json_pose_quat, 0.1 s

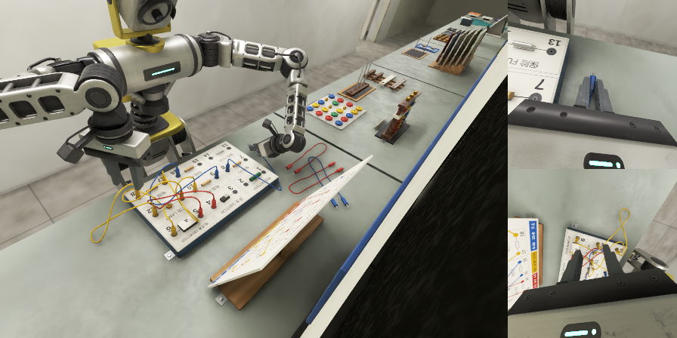R 346 -259 1045, 0 -1 -100, -87 -50 0, 38. L 278 253 836, -80 5 -60, 7 100 -1, 11. Base. Camera 779 -411 1470, -44 60 -67, 74 66 11
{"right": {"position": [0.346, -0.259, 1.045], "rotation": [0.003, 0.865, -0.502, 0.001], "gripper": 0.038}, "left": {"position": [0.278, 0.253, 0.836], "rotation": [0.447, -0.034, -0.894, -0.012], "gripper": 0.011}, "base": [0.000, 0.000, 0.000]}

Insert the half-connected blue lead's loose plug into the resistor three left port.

{"left": {"position": [0.281, 0.244, 0.875], "rotation": [0.385, -0.128, -0.914, -0.029], "gripper": 0.000}}
